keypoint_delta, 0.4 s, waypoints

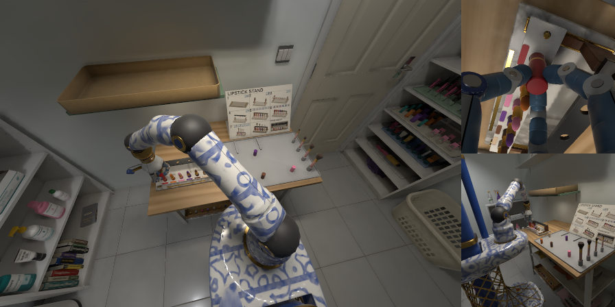R -348 683 371, 0 100 0, -2 0 100, 14, tips 0 -15 145, 12 7 146, -14 8 145. Base. Head -11 54. Camera 771, 0 80 59, 100 0 0

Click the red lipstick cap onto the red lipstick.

R499502500501499514501499486t500506497i491494495m508495496 B500500500 E500500
